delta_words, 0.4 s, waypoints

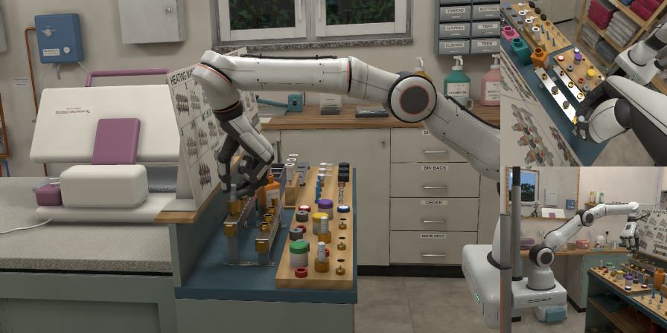R -59 394 1340, -38 92 12, 90 34 26, 10, tips 20 50 176, 33 80 177, 9 83 178, -14 60 80, -31 59 72. Base. Camera 1435, -1 25 97, 100 5 0

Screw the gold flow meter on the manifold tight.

R down 1 away 1 ccw 34 open 2t500500500i500501500m500502500r500499500l501500501 B500500500
